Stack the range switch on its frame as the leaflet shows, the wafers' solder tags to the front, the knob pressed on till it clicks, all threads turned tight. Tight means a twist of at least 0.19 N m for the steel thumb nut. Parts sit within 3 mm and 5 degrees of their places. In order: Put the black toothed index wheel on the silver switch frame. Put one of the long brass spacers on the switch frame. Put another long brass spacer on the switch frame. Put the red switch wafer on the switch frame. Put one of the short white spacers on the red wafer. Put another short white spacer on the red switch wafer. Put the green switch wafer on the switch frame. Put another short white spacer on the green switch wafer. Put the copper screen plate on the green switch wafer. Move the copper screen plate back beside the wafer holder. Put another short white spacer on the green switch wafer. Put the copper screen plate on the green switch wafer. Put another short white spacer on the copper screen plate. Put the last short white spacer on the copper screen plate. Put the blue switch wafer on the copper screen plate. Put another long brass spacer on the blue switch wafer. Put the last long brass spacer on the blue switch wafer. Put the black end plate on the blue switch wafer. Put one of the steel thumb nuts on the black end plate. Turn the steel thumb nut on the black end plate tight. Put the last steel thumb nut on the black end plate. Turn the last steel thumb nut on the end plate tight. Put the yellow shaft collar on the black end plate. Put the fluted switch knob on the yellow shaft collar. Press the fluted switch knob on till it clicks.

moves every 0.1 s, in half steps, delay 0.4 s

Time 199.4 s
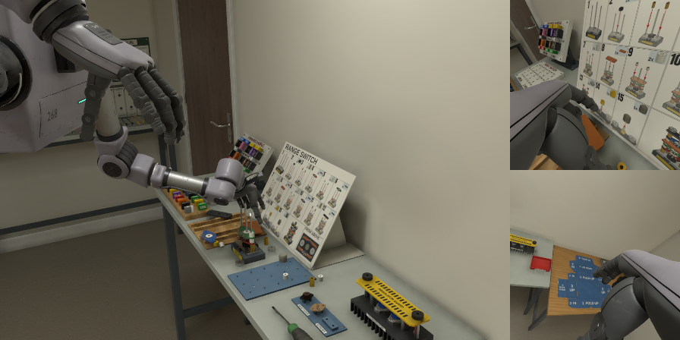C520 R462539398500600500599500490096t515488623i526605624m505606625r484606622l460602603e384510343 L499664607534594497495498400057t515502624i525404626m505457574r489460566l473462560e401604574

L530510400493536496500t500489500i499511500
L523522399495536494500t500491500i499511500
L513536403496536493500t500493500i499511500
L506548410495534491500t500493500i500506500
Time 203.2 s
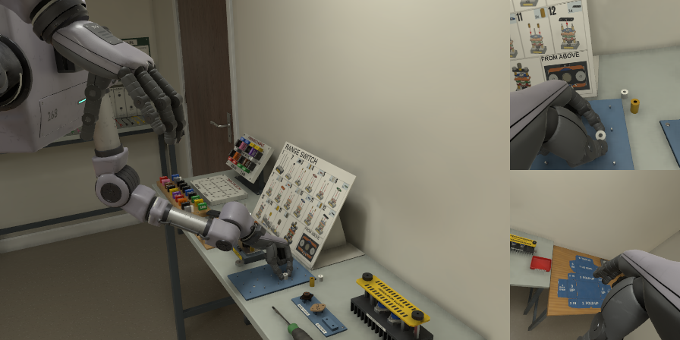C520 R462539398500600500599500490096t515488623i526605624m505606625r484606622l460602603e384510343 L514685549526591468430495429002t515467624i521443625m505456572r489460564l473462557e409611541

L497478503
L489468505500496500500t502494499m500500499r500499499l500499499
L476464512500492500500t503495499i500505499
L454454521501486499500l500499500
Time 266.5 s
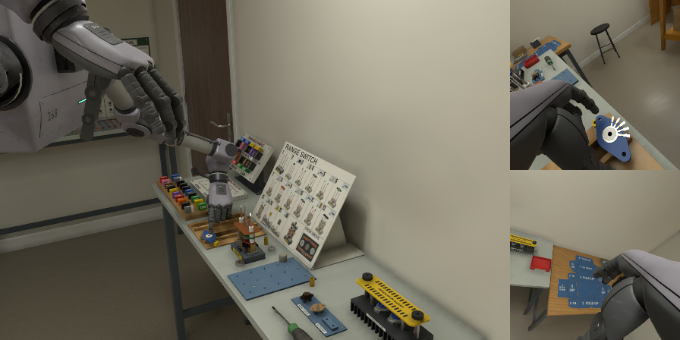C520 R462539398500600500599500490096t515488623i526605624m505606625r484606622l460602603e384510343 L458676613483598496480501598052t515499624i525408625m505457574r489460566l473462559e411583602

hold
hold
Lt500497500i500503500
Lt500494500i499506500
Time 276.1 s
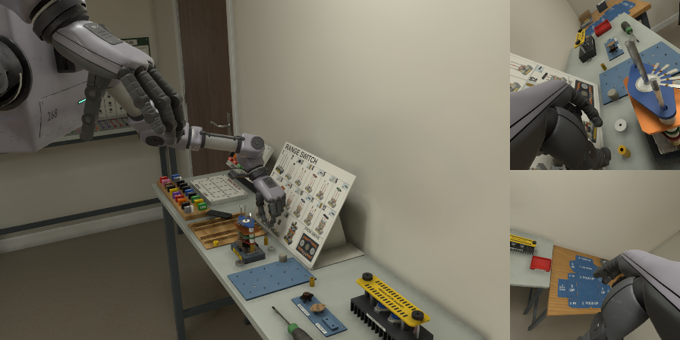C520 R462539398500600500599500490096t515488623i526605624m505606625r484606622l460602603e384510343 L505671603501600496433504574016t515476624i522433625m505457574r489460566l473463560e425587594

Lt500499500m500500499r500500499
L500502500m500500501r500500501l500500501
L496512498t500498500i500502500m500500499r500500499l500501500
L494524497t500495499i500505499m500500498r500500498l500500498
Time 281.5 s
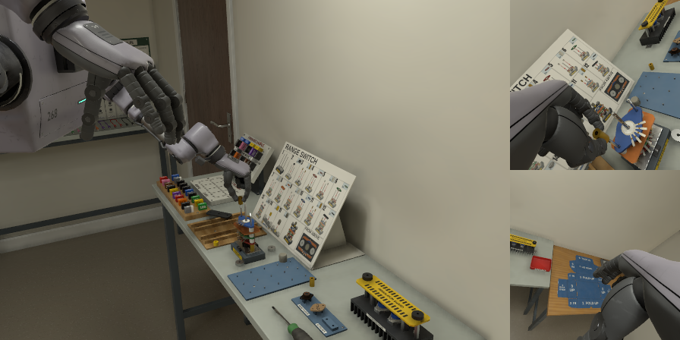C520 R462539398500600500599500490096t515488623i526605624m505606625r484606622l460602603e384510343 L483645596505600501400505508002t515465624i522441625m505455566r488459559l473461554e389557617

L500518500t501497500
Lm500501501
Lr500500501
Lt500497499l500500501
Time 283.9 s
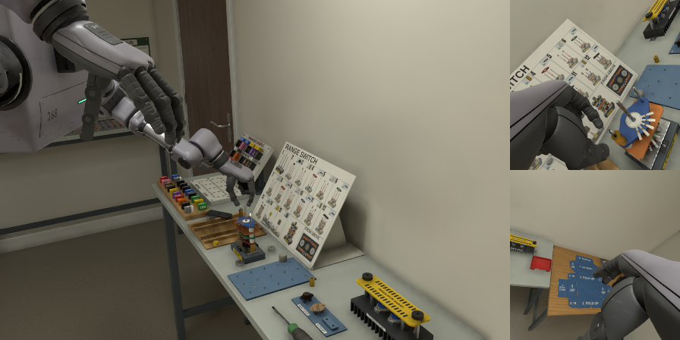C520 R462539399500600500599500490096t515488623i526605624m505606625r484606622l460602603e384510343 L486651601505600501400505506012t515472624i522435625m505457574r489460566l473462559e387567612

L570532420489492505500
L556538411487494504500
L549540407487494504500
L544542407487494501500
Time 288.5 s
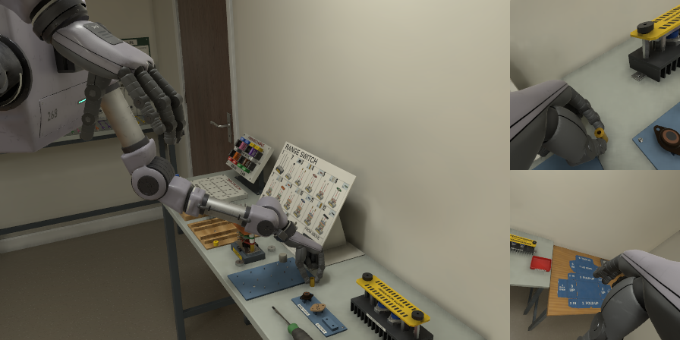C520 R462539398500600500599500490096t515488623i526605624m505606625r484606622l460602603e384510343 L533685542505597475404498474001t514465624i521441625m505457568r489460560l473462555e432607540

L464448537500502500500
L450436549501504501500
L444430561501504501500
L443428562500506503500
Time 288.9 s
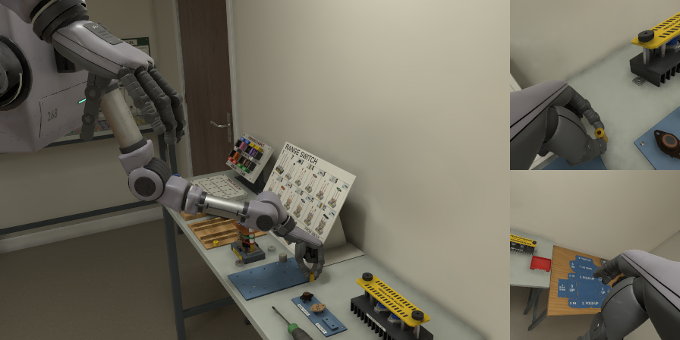C520 R462539398500600500599500490096t515488623i526605624m505606625r484606622l460602603e384510343 L532681542505597475404498474001t514465624i521441625m505456566r488459559l473462554e429608541

L439430563500508503500
L434432565501508501500
L431440567500510500500
L429446567500512500500
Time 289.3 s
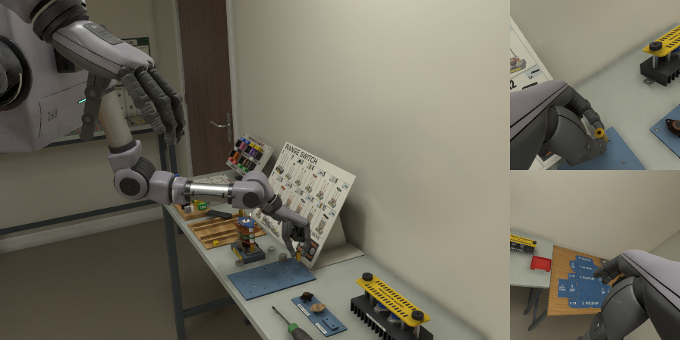C520 R462539398500600500599500490096t515488623i526605624m505606625r484606622l460602603e384510343 L523667553504597476403498475001t514465624i521441625m505456566r488459559l473461554e416610552

L426456567500512500500
L427466563497512500500
L443476548494508500500
L461484534496506498500
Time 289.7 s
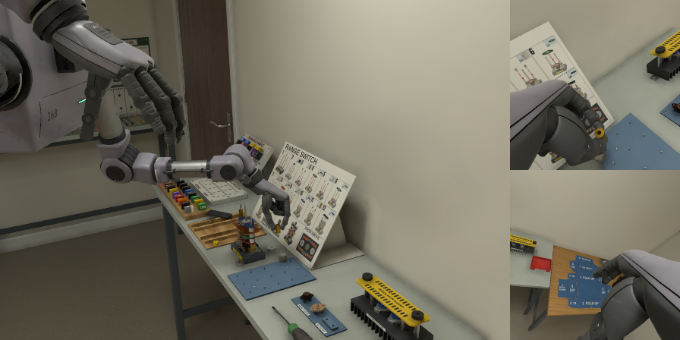C520 R462539398500600500599500490096t515488623i526605624m505606625r484606622l460602603e384510343 L509653566502597476402498481001t514465624i521441625m505456566r488459559l473461554e402604573

L481494515
hold
hold
hold
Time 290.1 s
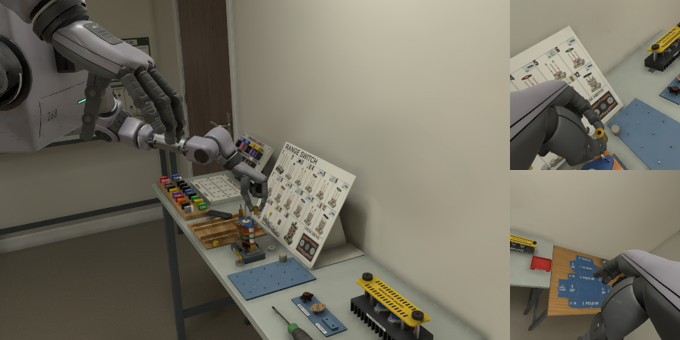C520 R462539399500600500599500490096t515488623i526605624m505606625r484606622l460602603e384510343 L494645579501597475401498489001t514465624i521441625m505456566r488459559l473461554e390582602

L499504499497500503500
L497508497
L499512499
L499518499499500501500
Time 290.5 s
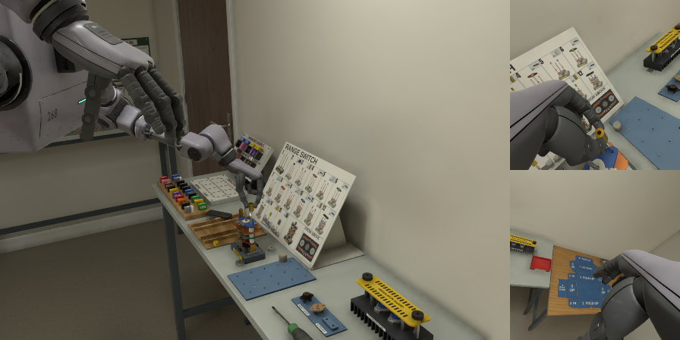C520 R462539398500600500599500490096t515488623i526605624m505606625r484606622l460602603e384510343 L492644581501597474400499490001t514465624i521441625m505456566r488459559l473461554e389575607

L500532500
L500546500t503495499
L500544500
L500532500
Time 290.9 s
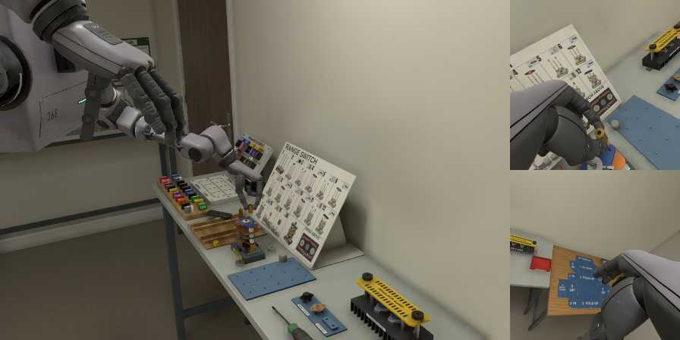C520 R462539398500600500599500490096t515488623i526605624m505606625r484606622l460602603e384510343 L492646581500596473401497490001t514465624i521441625m505456566r488459559l473461554e389577606

L500518500
hold
hold
Lt501496499i500504499
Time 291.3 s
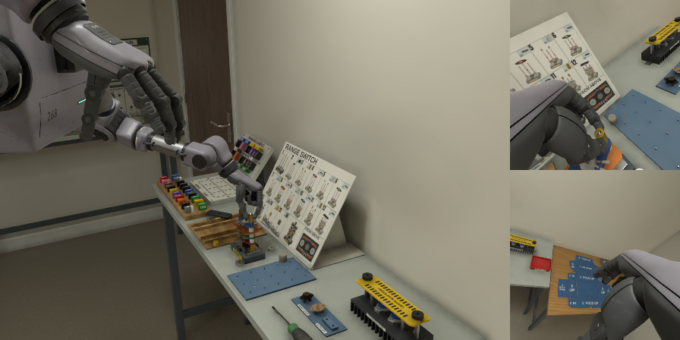C520 R462539398500600500599500490096t515488623i526605624m505606625r484606622l460602603e384510343 L491654581499596472401496490002t515465624i521442625m505456566r488459559l473461554e389584599

Lt500499500i500501500
Lt500501500i500499500
hold
Lt500501500i500499500
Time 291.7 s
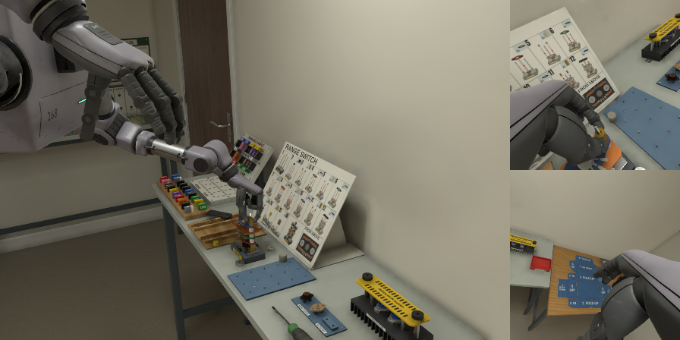C520 R462539398500600500599500490096t515488623i526605624m505606625r484606622l460602603e384510343 L491656581499596473401496490002t516465624i521441625m505456566r488459559l473461554e389586597

Lt500501500i500499500
Lt500503500i500497500
Lt500504500i500496500
Lt500504500m500501503r500501503l500501502
Lm500501505r500501505l500501504
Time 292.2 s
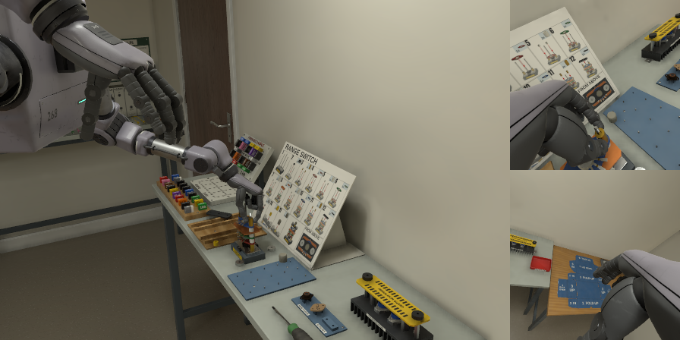C520 R462539398500600500599500490096t515488623i526605624m505606625r484606622l460602603e384510343 L491656581499596473401496490004t515467625i522440625m505456566r488459559l473461554e389586597

Li500499500m500500506r500501506l500501504
Lm500500505l500500503
L500498500r500500503l500500502
L501482504
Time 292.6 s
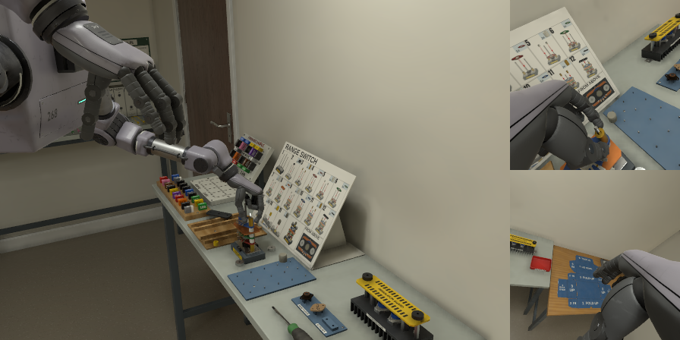C520 R462539398500600500599500490096t515488623i526605624m505606625r484606622l460602603e384510343 L491656581499596473401496490010t515471625i522436625m505456568r489459560l473462555e389586597

L500464508
L498442516503498500500
L495432518504496499500
L494442517508490500500
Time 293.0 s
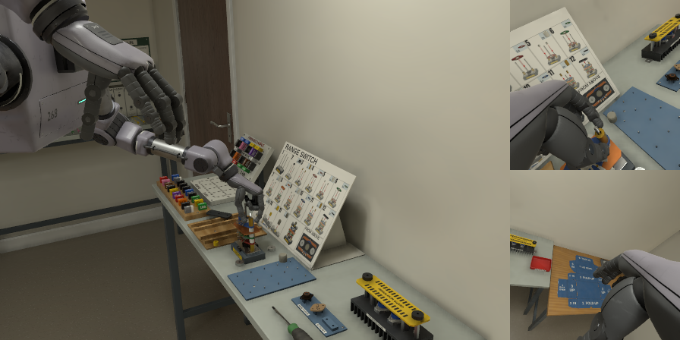C520 R462539398500600500599500490096t515488623i526605624m505606625r484606622l460602603e384510343 L491656581499596473401496490010t515471625i522436625m505456574r489460565l473463559e389586597

L490462515511484500500t500502500i500499500
L487480515516476499500t500505500i501495500
L482496522518470499500t500508500i501492500
L479510525520468501500t500510500i501490500
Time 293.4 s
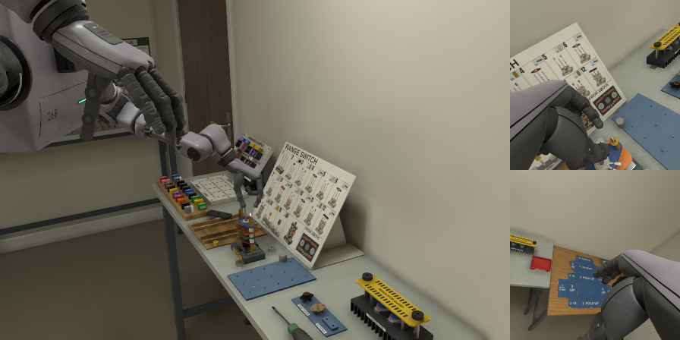C520 R462539399500600500599500490096t515488623i526605624m505606625r484606622l460602603e384510343 L491644584500597475401497488010t515471625i522436625m505456574r489460566l473463559e390573608

L478518529520468503500
L476524536518468505500
L472530546518466508500i500498500
L468532560515466508500
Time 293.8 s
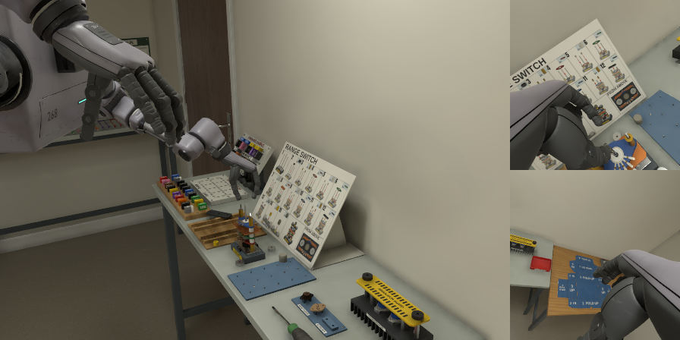C520 R462539398500600500599500490096t515488623i526605624m505606625r484606622l460602603e384510343 L488640589504599488405500469019t515477625i523430625m505456574r489460566l473463559e388568611

L464532570513466507500
L461532584510468507500
L459532591505468506500
L456532596501470504500
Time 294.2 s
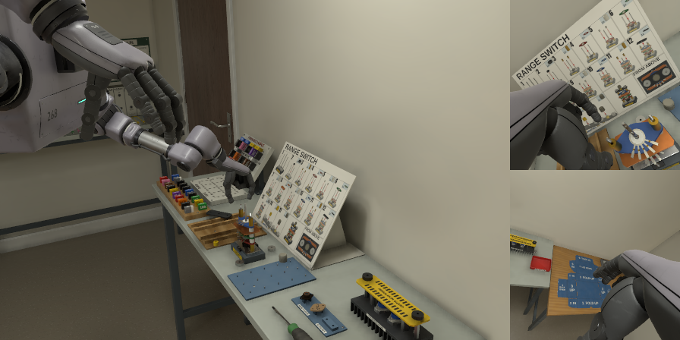C520 R462539398500600500599500490096t515488623i526605624m505606625r484606622l460602603e384510343 L482646598501600501415502447028t515483625i523424625m505456574r489460566l473463559e382579602

L456532596500472503500
L458532595499474501500
L456538593499474499500
L453542593497474497500
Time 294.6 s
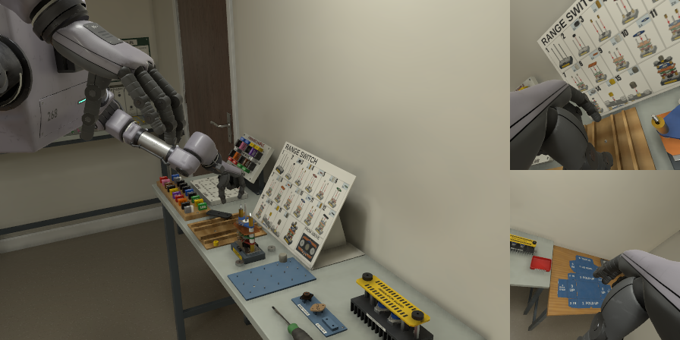C520 R462539398500600500599500490096t515488623i526605624m505606625r484606622l460602603e384510343 L474653616496600506430501429028t515483625i523424625m505456574r489460566l473463559e382576605

L453548591497474494500
L458550581499476493500
L460554568500476492500
L469546549502482493500
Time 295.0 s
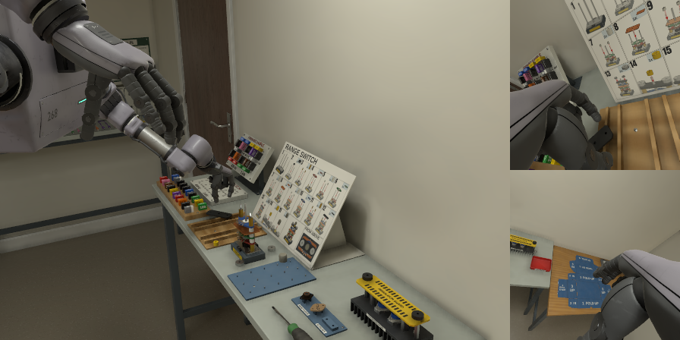C520 R462539399500600500599500490096t515488623i526605624m505606625r484606622l460602603e384510343 L465660636495600503445500416028t515483625i523424626m505456574r489460566l473463559e384568610

L478534532502488496500
L490518515501492499500
L498506504
hold
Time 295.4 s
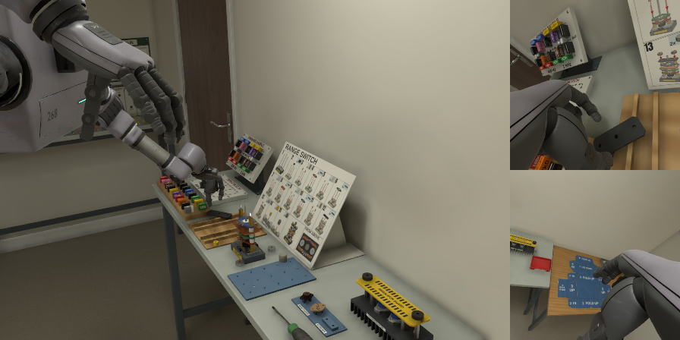C520 R462539398500600500599500490096t515488623i526605624m505606625r484606622l460602603e384510343 L456671653499600501461501408028t515483625i523424625m505456574r489460566l473463559e384574606

hold
hold
hold
hold
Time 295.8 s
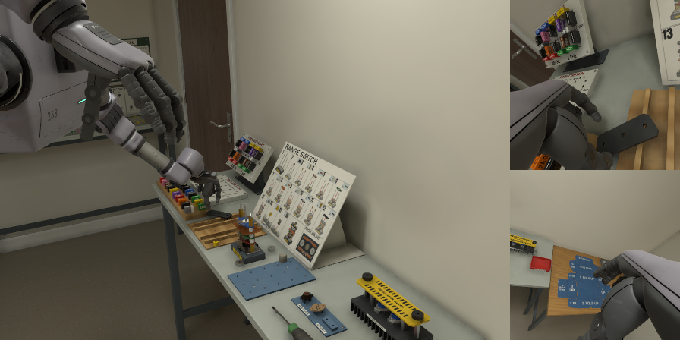C520 R462539398500600500599500490096t515488623i526605624m505606625r484606622l460602603e384510343 L454675656500600502465502406028t515483625i523424625m505456574r489460566l473463559e385578603

L501498501
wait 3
L504512496
L510524493
L514532492
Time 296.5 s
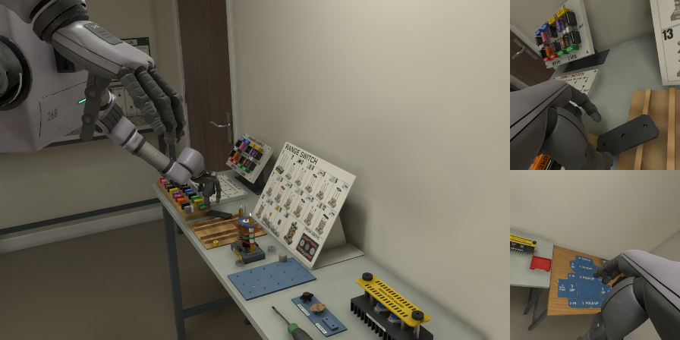C520 R462539398500600500599500490096t515488623i526605624m505606625r484606622l460602603e384510343 L454674656500600502465502406028t515483625i523424626m505456574r489460566l473463559e385578603

L513532496
L510526496
L507520496
L503512497
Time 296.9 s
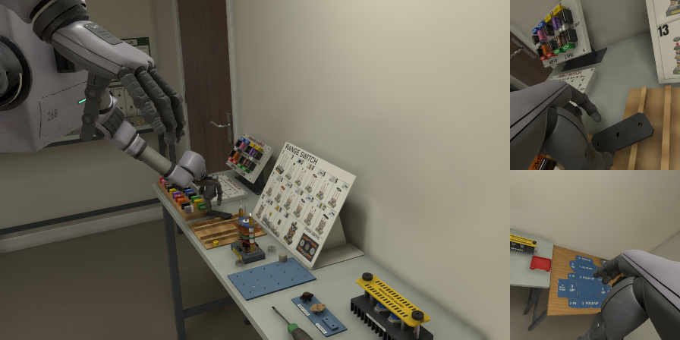C520 R462539398500600500599500490096t515488623i526605624m505606625r484606622l460602603e384510343 L456678655500600502465502406028t515483625i523424625m505456574r489460566l473463559e386582601

hold
hold
Lt500497500i500501500
Lt500494500i500505500
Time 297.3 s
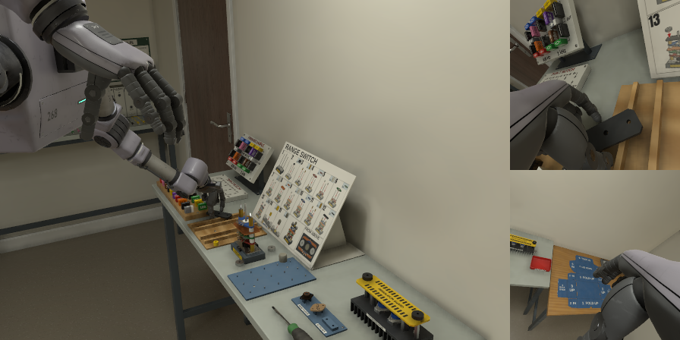C520 R462539398500600500599500490096t515488623i526605624m505606625r484606622l460602603e384510343 L457683654500600502465502406028t515483625i523424626m505456574r489460566l473463559e391588596

hold
Lt500495500i500505500
Lt500495500i500505500
Lt500495500
Lt501495499i500505499
Lt501488497i499511497m500500497r500500497l500500498
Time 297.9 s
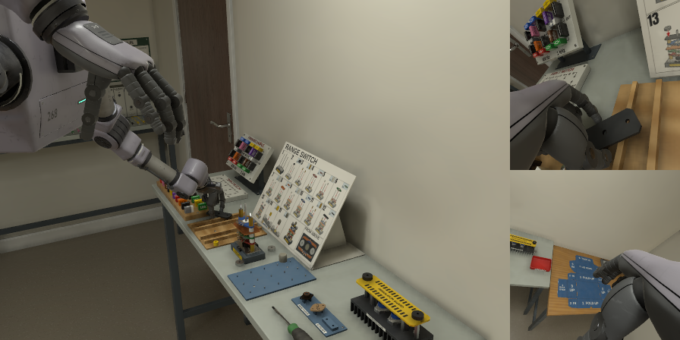C520 R462539398500600500599500490096t515488623i526605624m505606625r484606622l460602603e384510343 L457683654500600502465502406023t515479625i523426626m505456574r489460566l473463559e391588596

Lt502483495i499517495
Lm500500497r500500497l500500497
Lt503482495i499518495m500500497r500500497
Lm500500497r500500497l500500498
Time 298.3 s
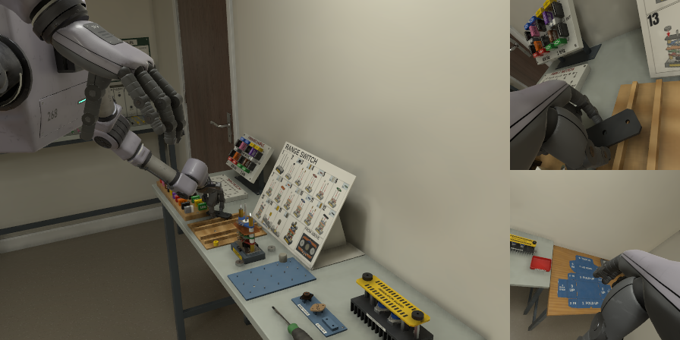C520 R462539398500600500599500490096t515488623i526605624m505606625r484606622l460602603e384510343 L457683654500600502465502406018t515476625i523429626m505456574r489460566l473463559e391588596

Lt503483496m500500497l500500498
L501498501m500500497r500500497l500500498
L500488500
L500474497500502500500m500500497r500499497l500499498
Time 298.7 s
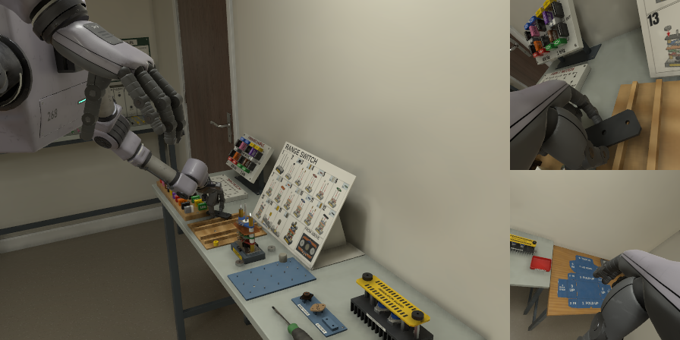C520 R462539398500600500599500490096t515488623i526605624m505606625r484606622l460602603e384510343 L457683654500600502465502406017t514475624i523430625m505456570r489460562l473463556e391588596

L503470486500504500500
L507470469499508499500
L512466442499514499500t504483495m500499498r500499499l500499498
L512458423499520499500
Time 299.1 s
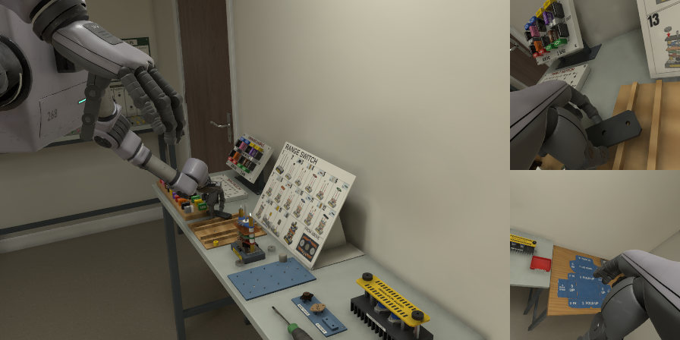C520 R462539398500600500599500490096t515488623i526605624m505606625r484606622l460602603e384510343 L458682654500600502465502406017t514475624i523430625m505456566r489460559l473463554e391588596

L517452410499524499500
L518450406499524499500
L517450404497526497500
L518448403497526497500
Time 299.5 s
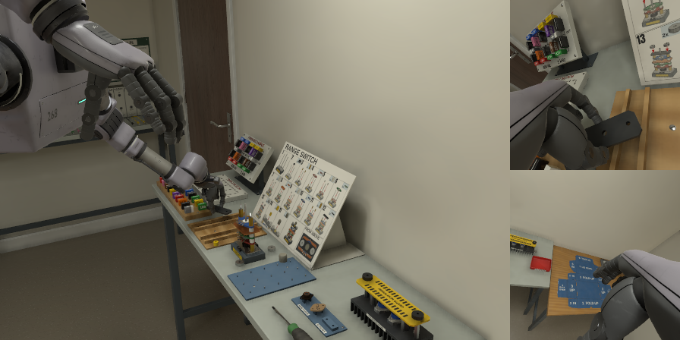C520 R462539398500600500599500490096t515488623i526605624m505606625r484606622l460602603e384510343 L459675647501600502460502409017t514475624i522430625m505456564r488459557l473461552e384582600

L518446409499526499500
L522444410499526499500
L525444410499528499500
L532444412499528501500
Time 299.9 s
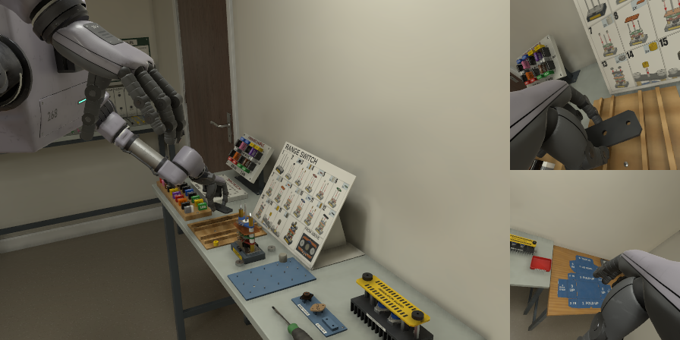C520 R462539398500600500599500490096t515488623i526605624m505606625r484606622l460602603e384510343 L462665627503600501444502417017t514475624i523430625m505455563r488458556l472461551e377574604

L538448415500526503500
L540454423501522501500
L534466437501518501500
L525478457503512503500
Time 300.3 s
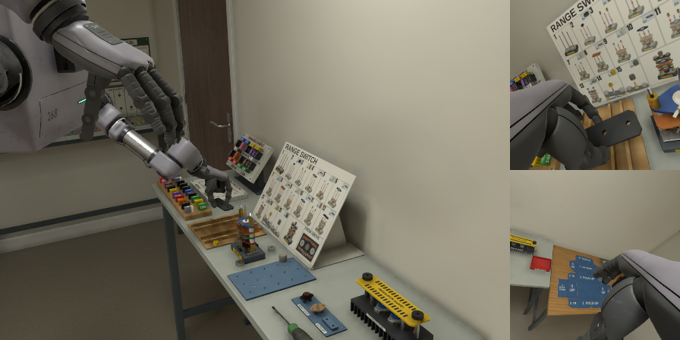C520 R462539398500600500599500490096t515488623i526605624m505606625r484606622l460602603e384510343 L467653608504600500429503429017t514475624i523430625m505455563r488458556l472461551e375569606

L515490478501506501500
hold
Lt504483496r500499499l500499500
hold
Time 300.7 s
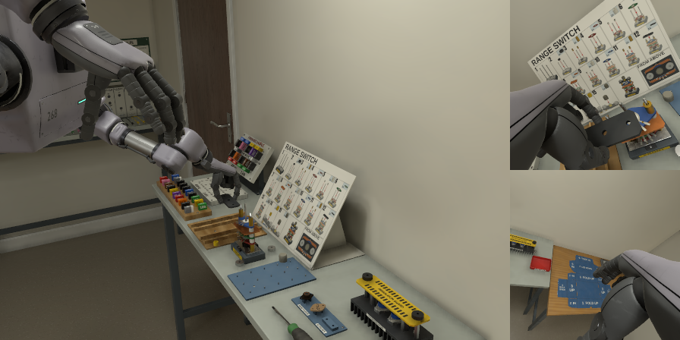C520 R462539398500600500599500490096t515488623i526605624m505606625r484606622l460602603e384510343 L474643592503600501419503442017t514475624i523430625m505455563r488458556l472461551e375578600

hold
hold
L499500501
hold
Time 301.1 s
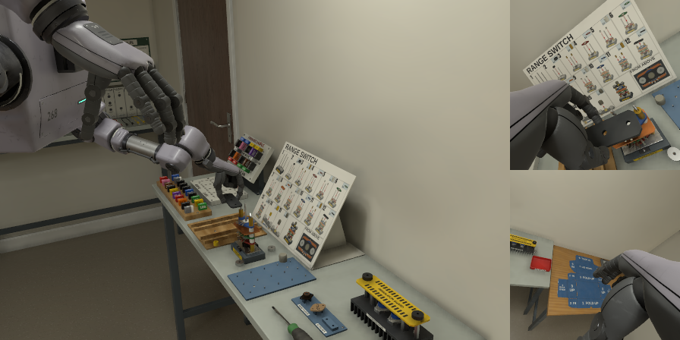C520 R462539398500600500599500490096t515488623i526605624m505606625r484606622l460602603e384510343 L476642589502600501417502444017t514475624i523430625m505455563r488458556l472461551e375582596

hold
hold
hold
hold
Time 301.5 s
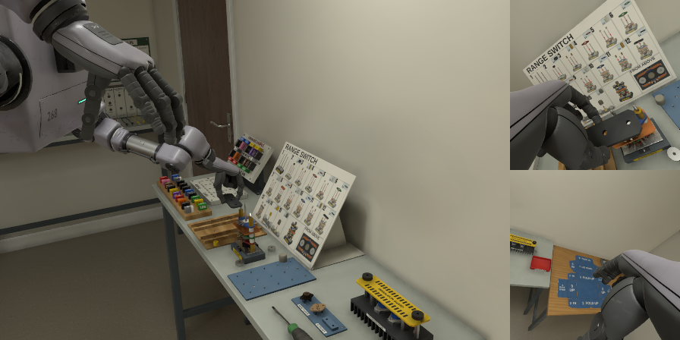C520 R462539398500600500599500490096t515488623i526605624m505606625r484606622l460602603e384510343 L476642589502600501417502444017t515475624i522430625m505455563r488457555l472460551e375582596

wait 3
L516502502
L532502502497498500500
L545500501496498498500
L544502503496498498500
L532508502496498498500
L516512502
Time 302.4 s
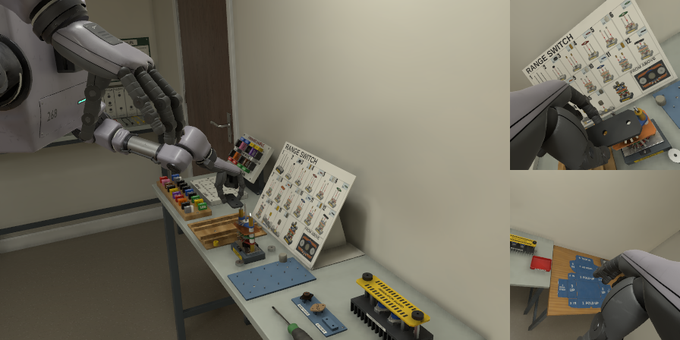C520 R462539399500600500599500490096t515488623i526605624m505606625r484606622l460602603e384510343 L477642590502600501417502444017t515475624i522431625m505455563r488457555l472460551e376583596

L504516502
L501518499
L500522500
L500522500
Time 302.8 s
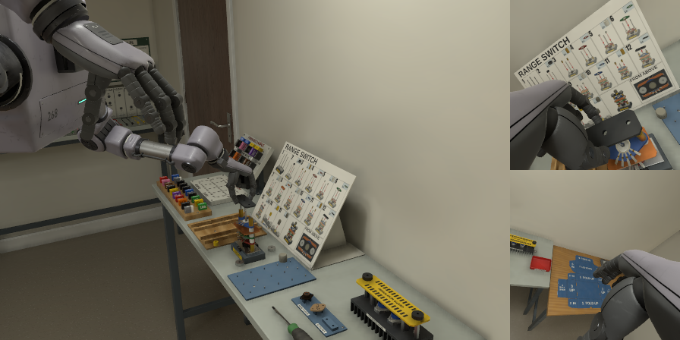C520 R462539398500600500599500490096t515488623i526605624m505606625r484606622l460602603e384510343 L486644590503600498418501443017t515475624i522431625m505455563r488457555l472460551e383589592

L500520500
L500516500
hold
hold
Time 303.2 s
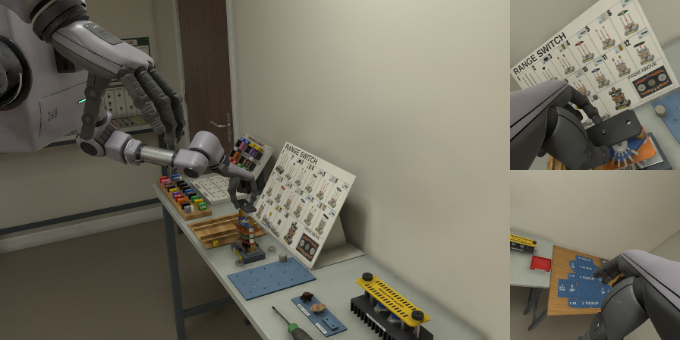C520 R462539398500600500599500490096t515488623i526605624m505606625r484606622l460602603e384510343 L486648590503600498418501443017t515475624i522431625m505455563r488457555l472460551e383592589

hold
hold
L500510500t504484497i499516496
L500516500t504487498i499513497
